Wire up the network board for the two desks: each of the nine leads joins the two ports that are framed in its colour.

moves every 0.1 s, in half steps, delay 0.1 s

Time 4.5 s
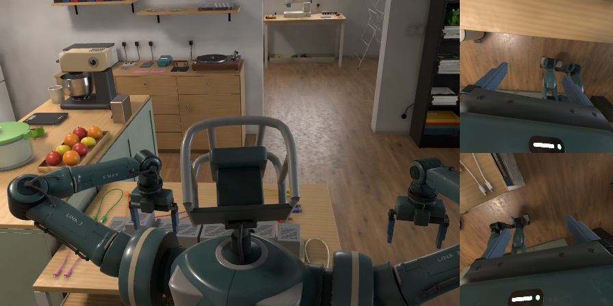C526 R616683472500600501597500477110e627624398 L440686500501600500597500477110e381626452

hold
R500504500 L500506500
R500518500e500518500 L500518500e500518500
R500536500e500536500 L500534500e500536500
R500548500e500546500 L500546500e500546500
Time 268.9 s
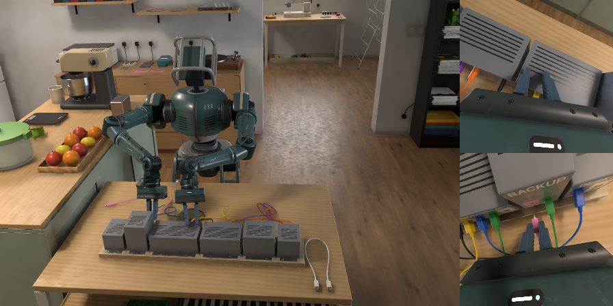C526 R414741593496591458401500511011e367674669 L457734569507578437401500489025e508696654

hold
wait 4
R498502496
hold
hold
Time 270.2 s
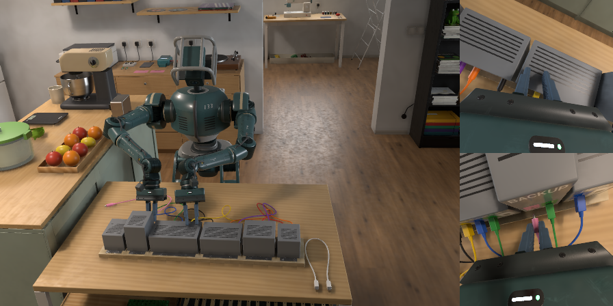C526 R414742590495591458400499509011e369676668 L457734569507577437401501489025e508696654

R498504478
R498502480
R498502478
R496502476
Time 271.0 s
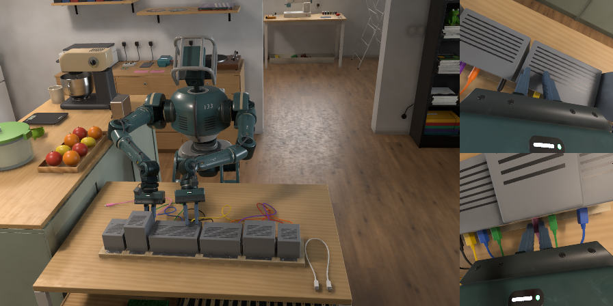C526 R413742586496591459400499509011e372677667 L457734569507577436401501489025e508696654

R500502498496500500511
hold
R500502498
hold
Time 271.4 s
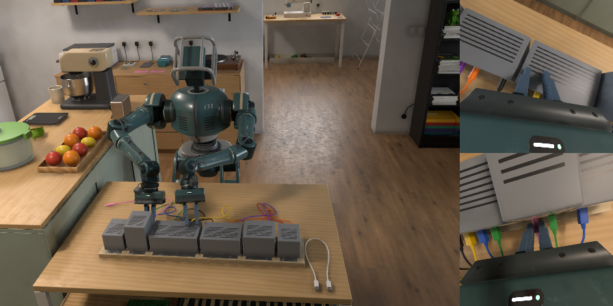C526 R413742586496590458400499509011e371677667 L457734569507577437401501489025e509696654

hold
hold
R500504498 L500532500
R500498500e496488504 L500526500
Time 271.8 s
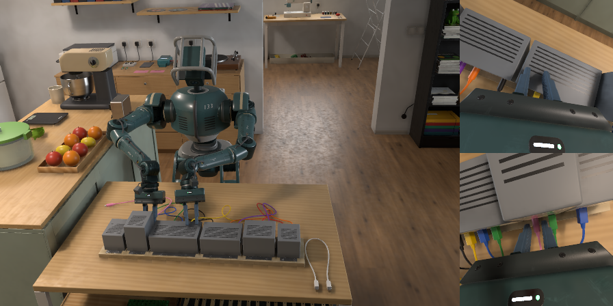C526 R413742586496590457400499509022e371677668 L457734569507577437401501489025e509696654

R500488504 L500514502
R497474514502502500500 L500492504
R490464527502508500503 L499464508e506474496
R474464548502520500500 L499430510
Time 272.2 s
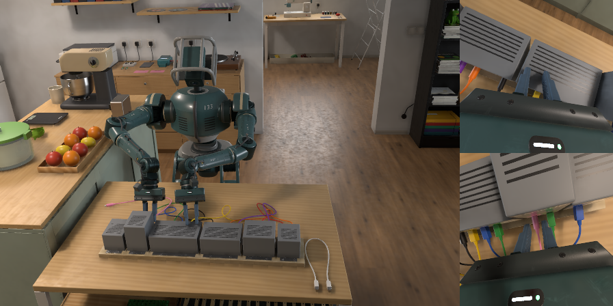C526 R412737589495591458401500512025e368672669 L457731570507579439401500489024e509694654

R454472568504532500500 L499416510
R429492586506548500500 L499424508
R412506600506560500500e434476546 L499436506
R403514608504568502500e434480550 L499456506
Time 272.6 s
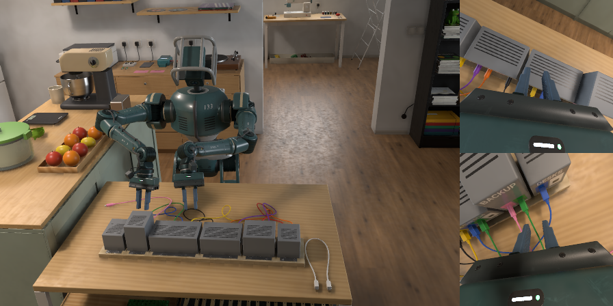C526 R399734606483592464410500543025e355666677 L457715571506579439401500489024e510687653

R401514611502570504500e434488554 L500472504
R399514611500570506500e438494555 L500486500
R401514609499568508500e441502557
R408514600497562508500e448504554
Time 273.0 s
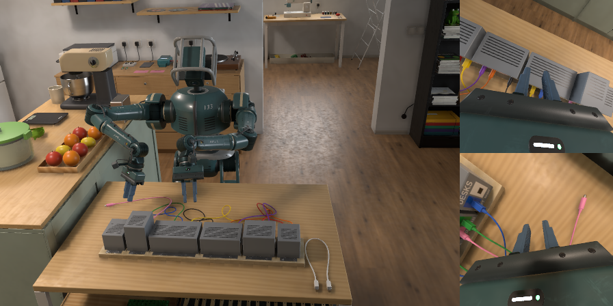C526 R378737629465591476441499581025e342665689 L457711572506579439401500490024e509685653

R423512585497554508500
R445508561497538506500
R467506537498524504500
R483504517
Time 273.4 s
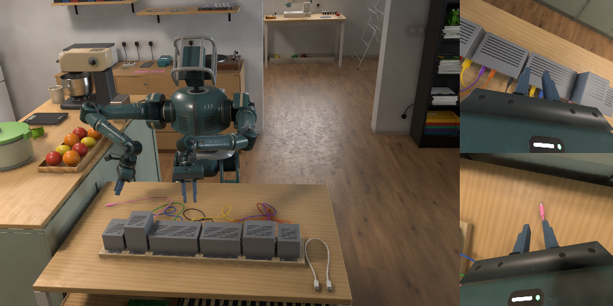C526 R365738643456588484467500595025e335666697 L457711572506579439401500489024e509685653

R495502506
R498500502500502500500
hold
hold
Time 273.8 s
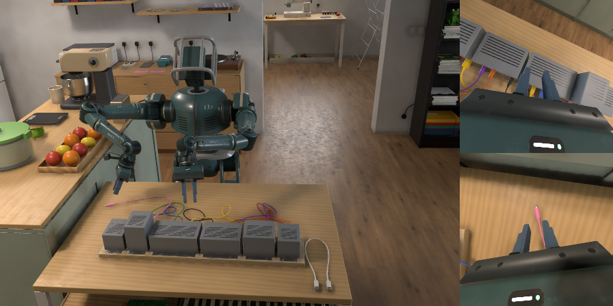C526 R365738644455588486469500595025e334667698 L457711572506579439401500489024e509685653

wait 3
R500500502
hold
R500500500
hold
hold
R496510500
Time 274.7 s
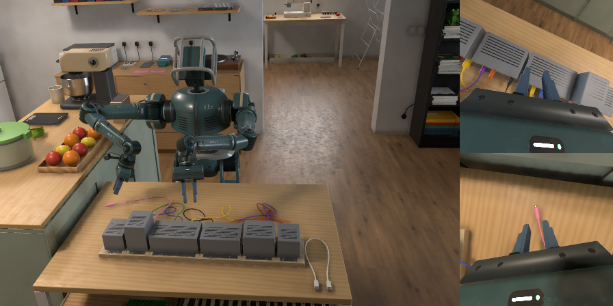C526 R365738644455588486469500595025e334667698 L457711572506579439401500489024e509685653

R490522499
R480540496
R473554494
R473554494
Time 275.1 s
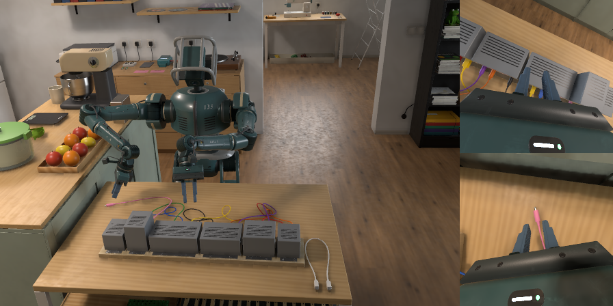C526 R361746643455588486469500595025e333670698 L457711572506579439401500489024e509685653

R477546494e496530500
R484532495e496524502
R490520497e496516502
R496508498
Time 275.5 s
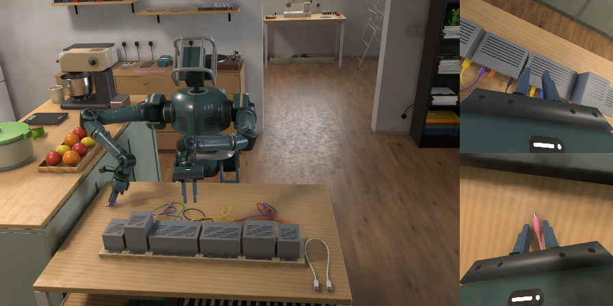C526 R357754642455588486469500595025e332675698 L457711572506579439401500489024e509685653

hold
hold
R500500500500500500475
hold
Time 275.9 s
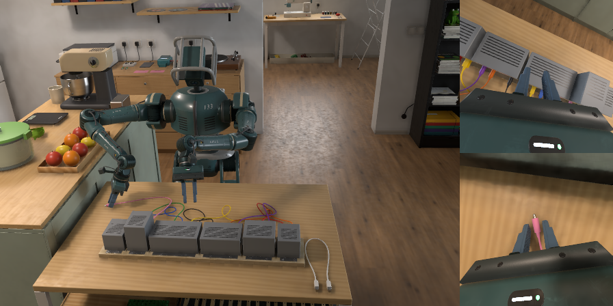C526 R357754642456588486469500595025e332675698 L457711572506579439401500489024e509685653

hold
hold
hold
hold
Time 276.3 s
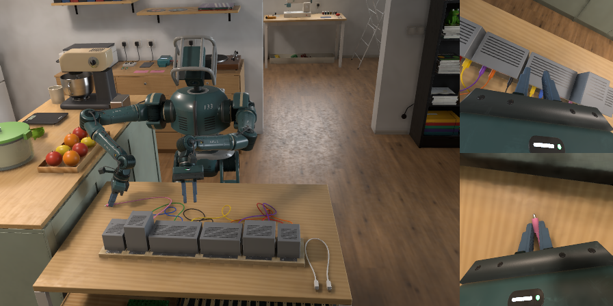C526 R357754642456588486469500595012e332675698 L457711572506579439401500489024e509685653

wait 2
R502492500 L511500511
R504484502 L524500524
R508468501 L548502544
R510456501 L567502563
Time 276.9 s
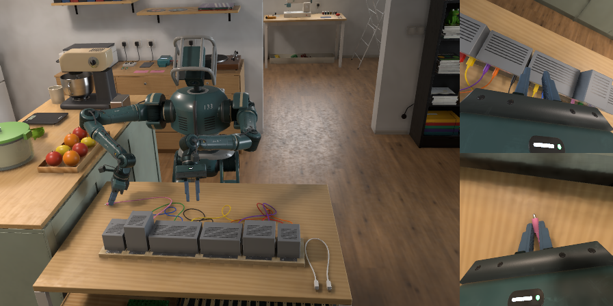C526 R358751642456588485469500595012e332674699 L462711577506579439401500489024e518687653

R518446500500496500500 L587502581e618516522
R528442496502492500500 L594500591
R547446484504484498500e518470480 L592502587
R568456468504474496500 L578502574
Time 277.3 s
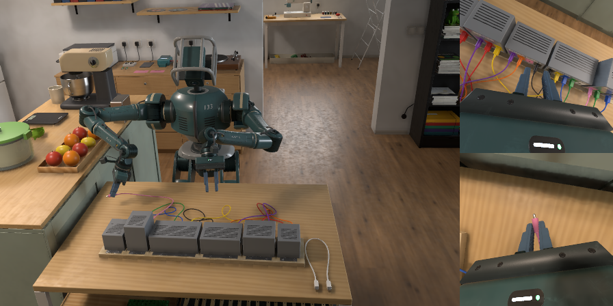C526 R364739641457589484463499593012e334669698 L481711594506578438401499490024e542690660

R590466452504460496500 L557502553502500498500
R607474441505450494500 L535502533
R615480434503446494500e559484441 L515502515
R619482432501446494500e563486443
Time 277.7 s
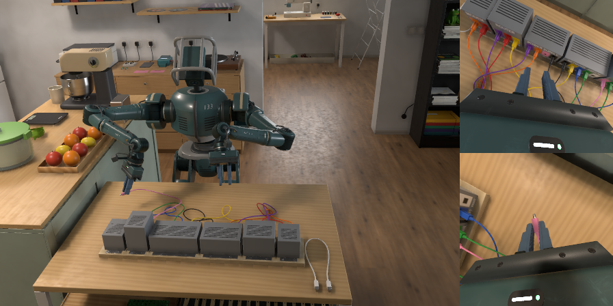C526 R386733629467591474435498576012e344665686 L489711602507578438401500490024e551692665

R619480432500444494500e566490446
R621480432500442496500e568496450 L500498500
R621480432498444496500e570498454
R617480434496446498500e571504458
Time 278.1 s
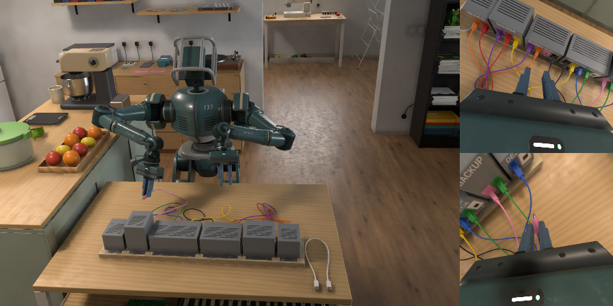C526 R411728615482592465410499543012e359664675 L489711603507579439401500490024e551691665

R603480441494450499500e563504467 L500500500
R588484451494458499500e554504475
R561488465494470499500
R536494479496482500500
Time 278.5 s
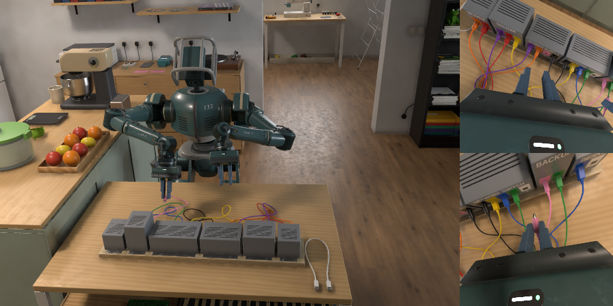C526 R430725605494591458401500513012e371665669 L489711603507579439401500490024e551691664

R515498489
hold
hold
hold
hold
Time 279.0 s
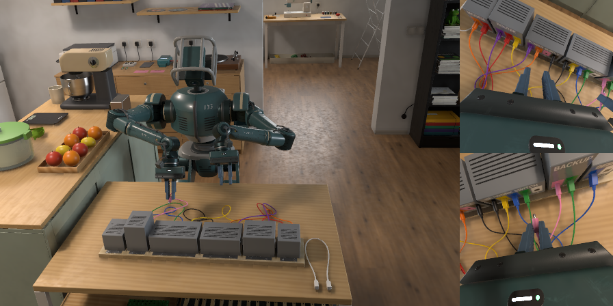C526 R432725603495590457401500510012e373665669 L489711603507579439401500490024e551691665

hold
R498498500
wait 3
B500501500
B500505500
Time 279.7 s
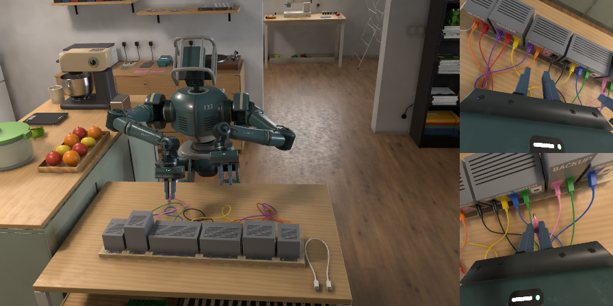C526 R432724603495590457401500510012e373665669 L489711603507579439401500490024e551691665

B500511500
B500517500
B500522500
B500526500
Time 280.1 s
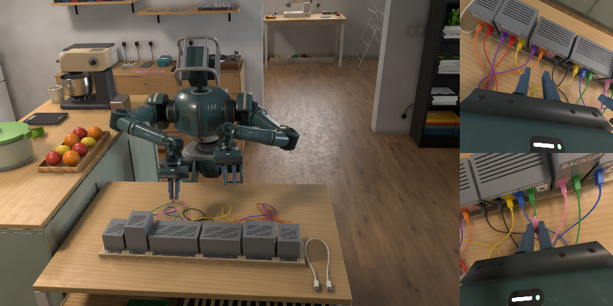C526 R439724603495590457401500510012e379665668 L496711602507579439401501490024e558691664

B500529500
B499532500
B499535500
B500537500
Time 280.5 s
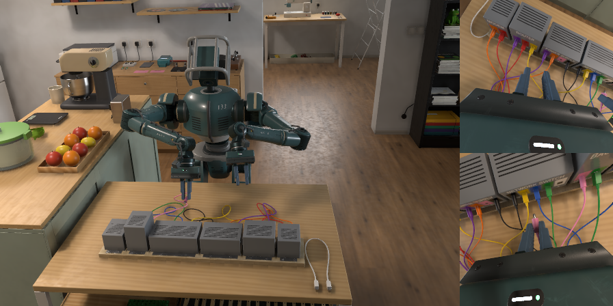C526 R452724602495590457401500510012e393665667 L509711601507579439401500490024e571691663

B500537500
B500536500
B500535500
B500533500
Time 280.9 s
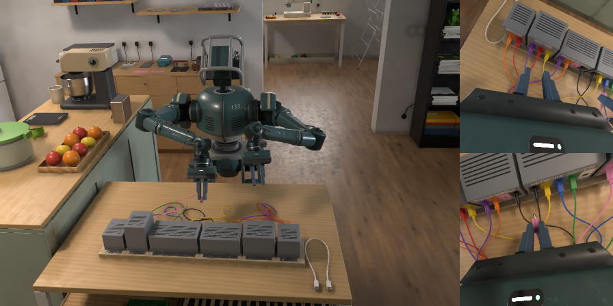C526 R468724600495590457401500510012e408665666 L525711600507579439401500490024e587691662

B499530500
B499525500
B500521500
B500516500
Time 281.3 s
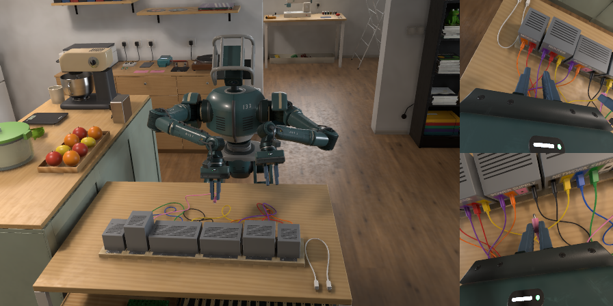C526 R479724600495590457401500510012e420665665 L536711599507579439401500490024e598691661

B500511500
B500505500
hold
hold
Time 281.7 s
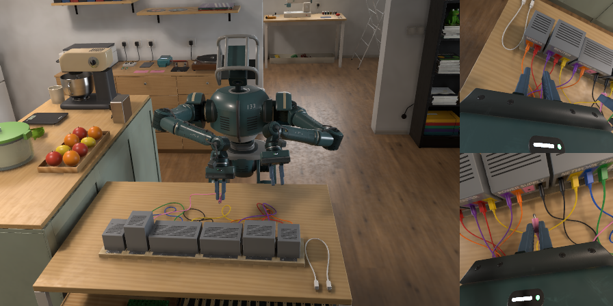C526 R482724599495590457401500510012e423665665 L539711599507579439401500490024e601691661

R501510490 L495504488500504500500
R502524478 L492508473500508500500
R501546460 L482516449500516500500
R502560448 L472522426500524500500
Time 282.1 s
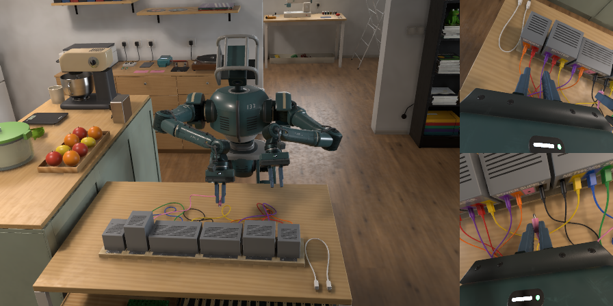C526 R482729595495590457401500510012e425669663 L537713593503579438400500496024e599692660

R500562448 L464528403500532500500
R498556456498500498500 L459532391500536500500
R500538470 L459534395498534500500
R499522482 L466536408498530500500
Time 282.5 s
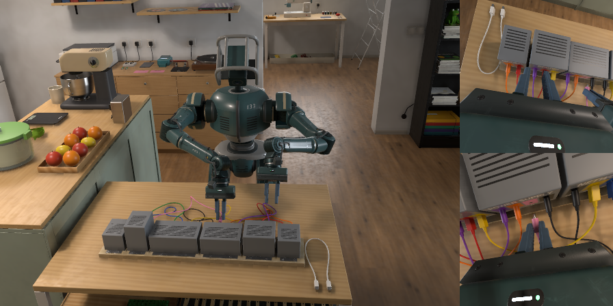C526 R482741585496590457401500510012e431678661 L529720572489579440402501519024e588694655

R499508492 L476538434498522502500e454502484
L484540457498514502500
L490536479
L496534494
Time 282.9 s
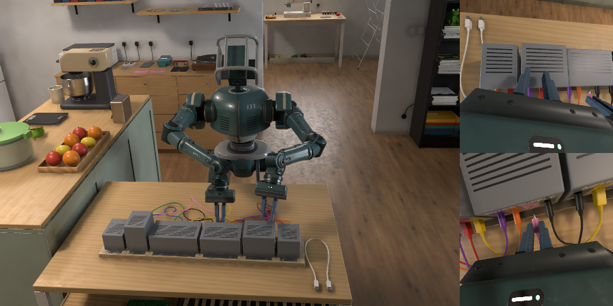C526 R482742584496590457401500510012e432678661 L526729562481579442405500530024e581696653

R500500500 L500524500
L502516500
hold
hold
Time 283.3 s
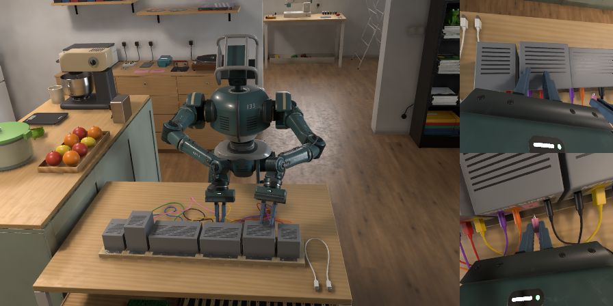C526 R482742584496590456401500510012e432678661 L525730562481578440405500531024e581697653

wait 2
R502502498
R504502496
hold
R500502498
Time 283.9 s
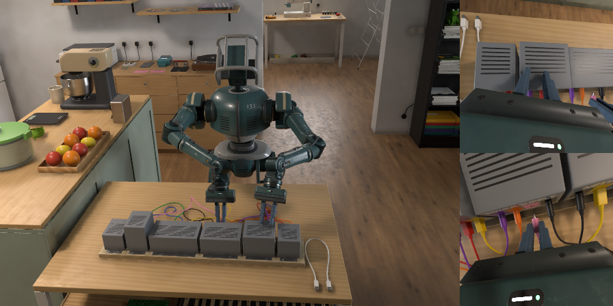C526 R482742584496590457401500510012e432679660 L525730562481578440405500531024e581697653

hold
hold
R499504490 L502522500
R499504482500498502500 L502526500
R500504480 L502532500
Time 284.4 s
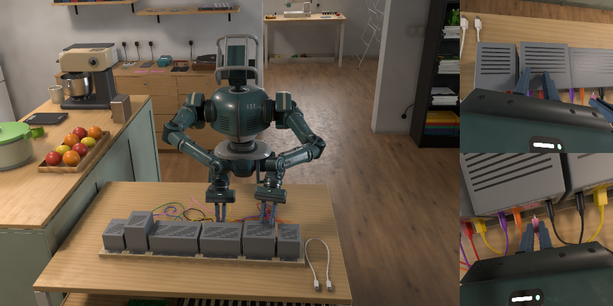C526 R482742583496590457401500510012e433680660 L525730562481578440405500531024e581697653

R500502480500498500500 L502536500
R498504480
R498504480
R498504480
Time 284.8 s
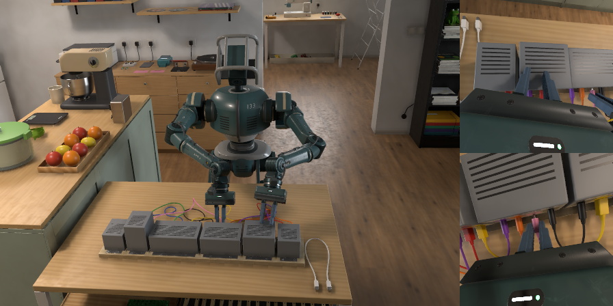C526 R482742580496590457400500509012e436681660 L525730562481577439405500531024e582698654

R496504476
R494504480
hold
hold
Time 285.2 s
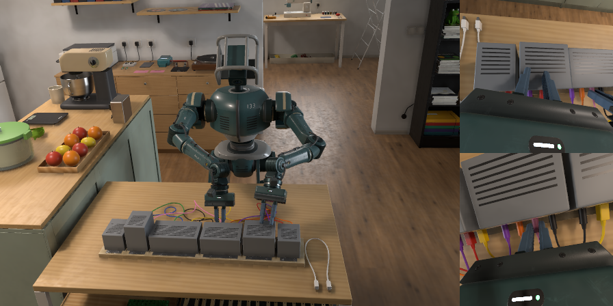C526 R482742578496590457400500509012e438682659 L525730562481577439405500531024e582698654

R495502482
R494500478
R494500476
hold
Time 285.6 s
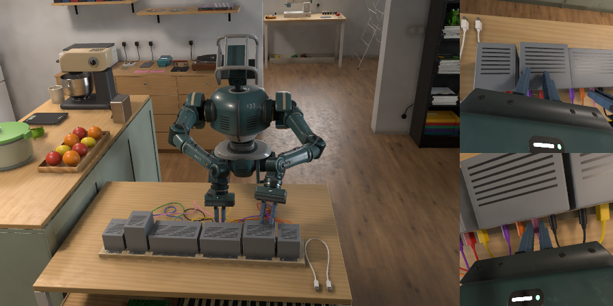C526 R482742578496591459400500509012e439682659 L525730562481577439405500531024e582698654

hold
R497502488e496490500
R500502496494500500511
R500502498
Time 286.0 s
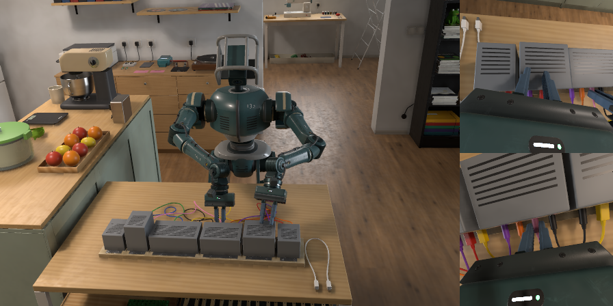C526 R482742578496590457400500509012e438681659 L525730562481577439405500531024e582698654

hold
R500504498
hold
R500496500 L502528500
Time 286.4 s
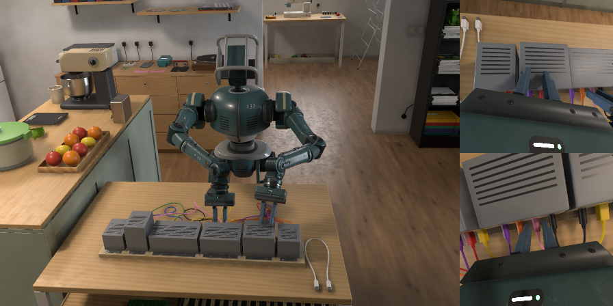C526 R482742578496590456400500509023e437680659 L525730562481577439405500531024e582698654

R500484506 L502518502
R501464512 L502498504
R504446520500500500503 L505474508506500500495
R504436526 L515452517504496500500
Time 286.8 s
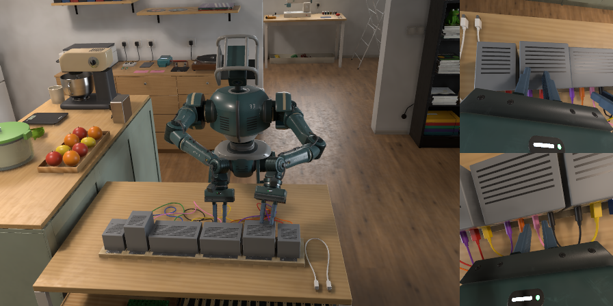C526 R482735581496590457400500509026e434676660 L526729562481579441405500531021e582696653

R502438526 L532448527504490500500
R501456518e489468507 L560472541508478499500
R501474510 L583496553510468501500e568496526
L603520558510458501500e575502534
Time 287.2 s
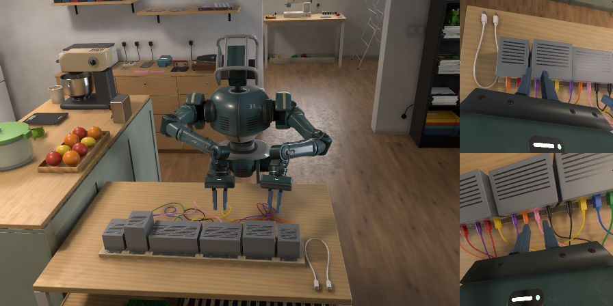C526 R482725585496590456400500509026e431669662 L537722570490581443401499516019e592694656

R502496502 L617540552512454501500
L619558530512452501500
R500502500 L617572508510450499500
L606574491508454499500
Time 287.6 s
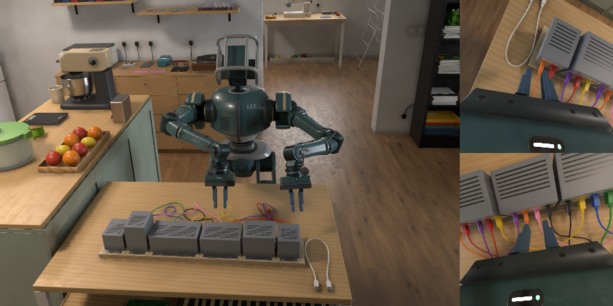C526 R482724585496590457400500509026e431669662 L562732577508585448402498481019e604697664

L589568485506460500500
L561548485504472500500
L535530491502484498500
L518514495
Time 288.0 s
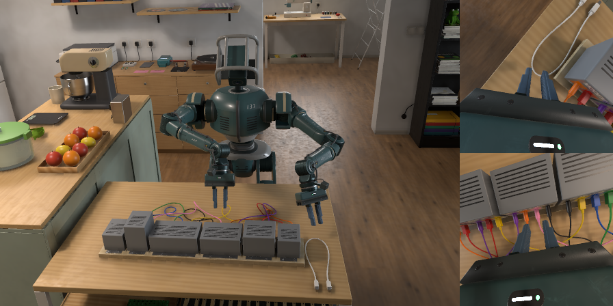C526 R482724585496590457400500509026e431669662 L576743575520587454408500460019e604701665

L506506498500498500500
L502502500
hold
hold
hold
